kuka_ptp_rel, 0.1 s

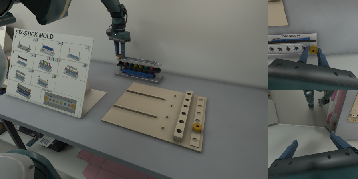R joints -39 137 81 112 -46 100 -110, 317 -153 492, 0 0 -100, 0 100 0, 110. L joints 6 99 -80 46 -19 55 158, 102 789 112, 0 0 -100, -82 57 0, 29. Torso joints 494. Base. Camera 246 -42 425, -7 84 -54, 100 8 0

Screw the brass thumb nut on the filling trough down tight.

L: PTP_REL {A1 0.85, A2 -0.05, A3 -0.58, A4 -0.08, A5 -0.36, A6 0.09, A7 -9.09}
L: GRIP(17.5)
